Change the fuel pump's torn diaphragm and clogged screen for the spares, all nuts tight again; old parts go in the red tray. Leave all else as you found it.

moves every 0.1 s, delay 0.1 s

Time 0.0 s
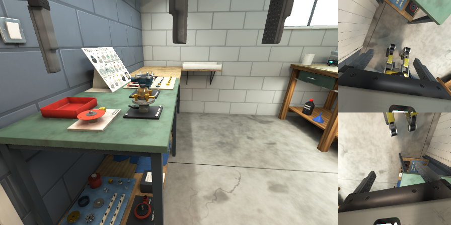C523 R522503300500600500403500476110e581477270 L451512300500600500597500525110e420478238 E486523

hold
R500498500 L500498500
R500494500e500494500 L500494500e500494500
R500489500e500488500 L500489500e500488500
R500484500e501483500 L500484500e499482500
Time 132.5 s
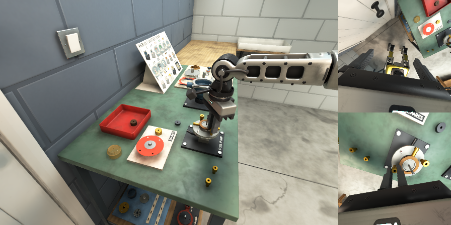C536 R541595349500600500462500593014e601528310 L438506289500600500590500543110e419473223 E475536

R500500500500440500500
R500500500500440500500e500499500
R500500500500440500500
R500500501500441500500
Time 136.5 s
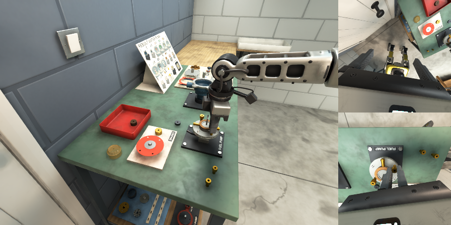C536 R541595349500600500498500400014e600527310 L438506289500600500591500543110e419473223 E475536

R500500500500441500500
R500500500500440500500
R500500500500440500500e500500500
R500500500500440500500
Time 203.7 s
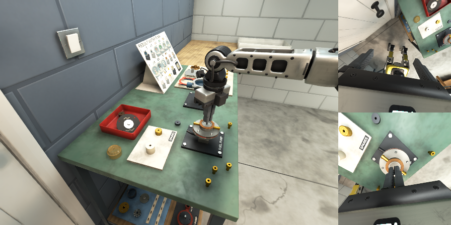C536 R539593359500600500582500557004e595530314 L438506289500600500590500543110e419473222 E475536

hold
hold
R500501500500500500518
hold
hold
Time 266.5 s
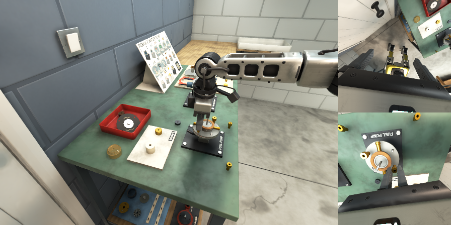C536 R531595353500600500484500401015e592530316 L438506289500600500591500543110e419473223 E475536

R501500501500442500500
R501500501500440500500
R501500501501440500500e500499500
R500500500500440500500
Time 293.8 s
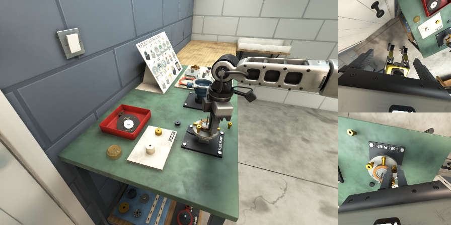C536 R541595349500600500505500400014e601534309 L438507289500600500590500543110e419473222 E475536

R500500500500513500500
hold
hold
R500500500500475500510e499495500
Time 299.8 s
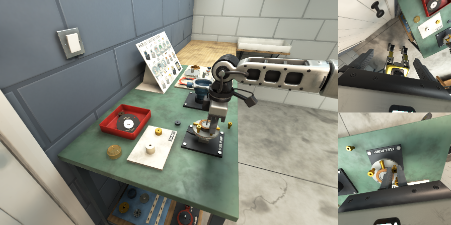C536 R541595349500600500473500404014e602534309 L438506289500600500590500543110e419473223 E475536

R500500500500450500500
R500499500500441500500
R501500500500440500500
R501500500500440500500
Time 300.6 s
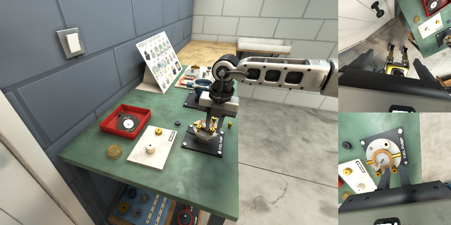C536 R542595349500600500597500475024e602533309 L438506289500600500590500543110e419473222 E475536

R500500500500440500500
R500500500500441500500
R500500500500441500500
R500500500500440500500e500499500
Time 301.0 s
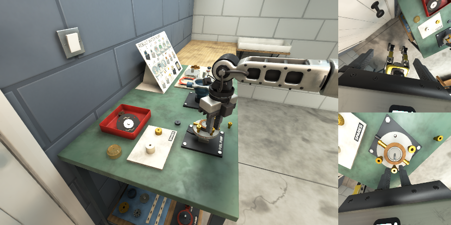C536 R542595349500600500580500560024e602534309 L438506289500600500591500543110e419473223 E475536

R500500500500440500500
R499500500500440500500
R500500500500440500500
R500500500500440500500e501498499
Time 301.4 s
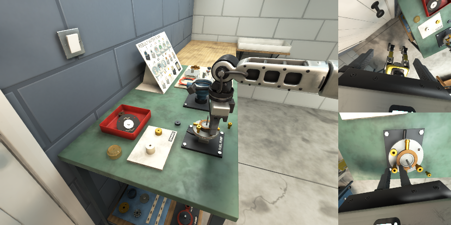C536 R541596349500600500514500599024e601534310 L438507289500600500590500543110e419473222 E475536

R500500500500440500500
R500500500500440500500
R500500500500441500500
R500500500500441500500
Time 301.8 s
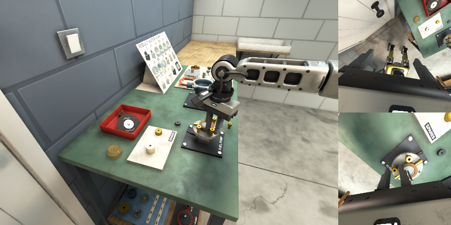C536 R542596349500600500424500565024e601534309 L438507289500600500590500543110e419473222 E475536

R500500500500440500500e499497500
R500500500500440500500
R500500500500448500476
R500500500500489500500
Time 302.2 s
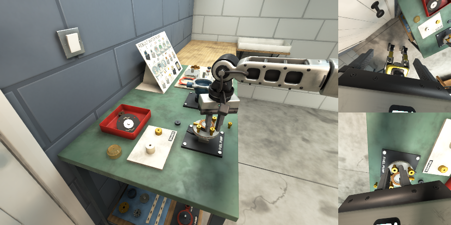C536 R541595349500600500401500483024e601533309 L438506289500600500590500543110e419473223 E475536

R500500500500533500500
R500500500500554500500
R500500500500557500500e501498499
R500500500500557500500
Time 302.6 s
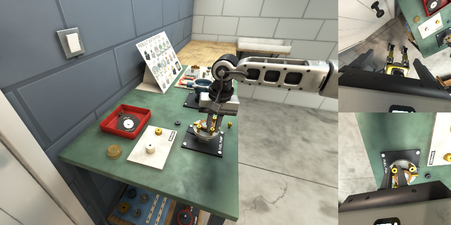C536 R541595349500600500404500528015e601534309 L438506289500600500591500543110e419473222 E475536

R500500500500558500500
R500500500500558500500
R500500500500558500500
R500500500500558500500e501497499
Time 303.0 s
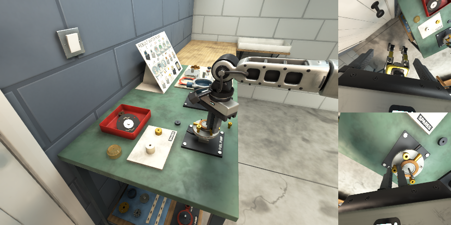C536 R541595349500600500459500591015e601534309 L438506289500600500591500543110e419473223 E475536

R500500500500558500500
R500500500500558500500
R500500500500558500500
R500500501500557500500
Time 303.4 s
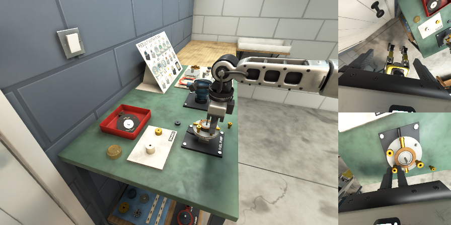C536 R541595349500600500543500590015e601534309 L438506289500600500590500543110e419473223 E475536

R500500501500557500500e501498499
R500500501500558500500
R500500501500558500500
R500500501500559500500
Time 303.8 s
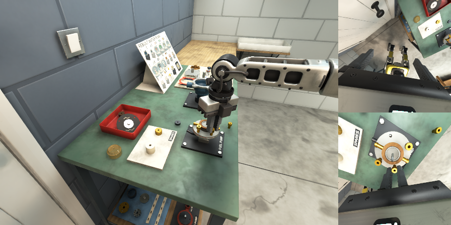C536 R541595349500600500596500527015e601533310 L438506289500600500590500543110e419473223 E475536

R501500500500557500500e501498499
R500500500500549500500
R500500500500538500500
R500500500500523500500
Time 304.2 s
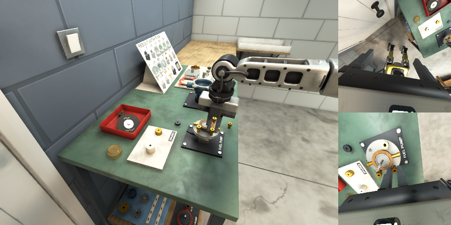C536 R541595349500600500589500454014e601533309 L438506289500600500591500543110e419473223 E475536

hold
hold
hold
R500500500500520500500
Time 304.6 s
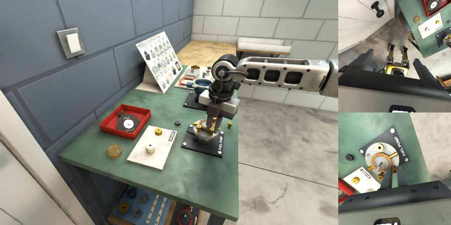C536 R542595349500600500582500443014e601534309 L438506289500600500590500543110e419473223 E475536

R500500500500535500500
R500500500500526500500
R500500500500510500500
hold
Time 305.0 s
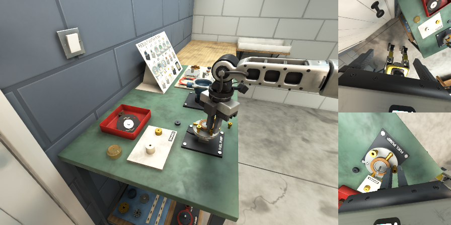C536 R542595349500600500559500419015e601534309 L438506289500600500590500543110e419473222 E475536

hold
R500500500500501500511
hold
R500500500500500500500
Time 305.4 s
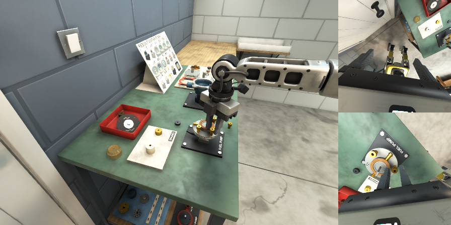C536 R542595349500600500557500418026e601534309 L438506289500600500590500543110e419473222 E475536

hold
R500499500
R500490500
R500480500500499500500
R502472502500494500500
R505470506500487500500
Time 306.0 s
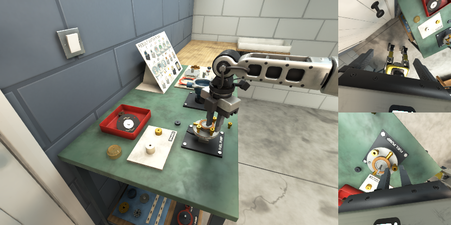C536 R542591349500600500558500419026e602533309 L438506289500600500590500543110e419473222 E475536

R513478513500470500500e501491498
R519490519500454500500
R523497523500446500500
R524500523500444500500
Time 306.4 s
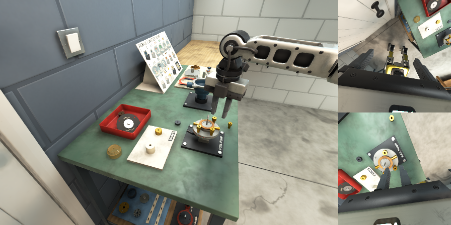C536 R547581354500600500586500450026e602530308 L438506289500600500590500543110e419473223 E475536

R523500523500443500500
R523500523500443500500
R523500523501444500500
R523502523501445500500e497497502
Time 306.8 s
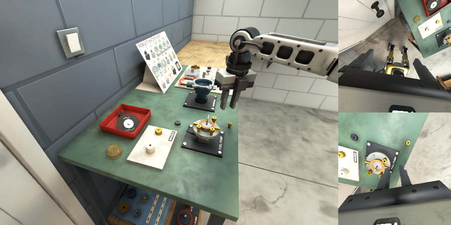C536 R555581363500600499598500521026e602531309 L438506289500600500591500543110e419473223 E475536

R522508523501445500500
R521514522501447500500
R517527517500459499500
R511538510500474499500
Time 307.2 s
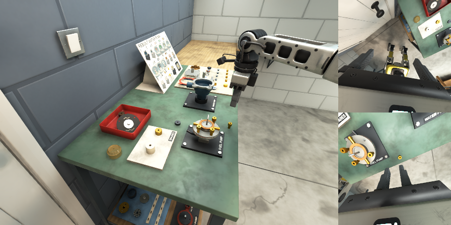C536 R566585374499600500544500590026e600531310 L438506289500600500590500543110e419473223 E475536

R504540505500487500500
R501535502
R500526500
R500517499501500500500
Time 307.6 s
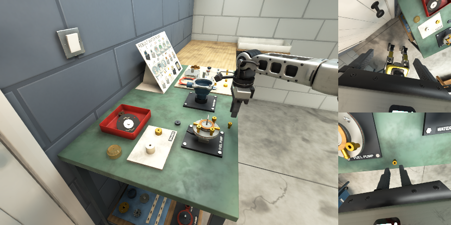C536 R569601377500600499520501598026e598536312 L438506289500600500590500543110e419473222 E475536

R500509500
hold
hold
hold
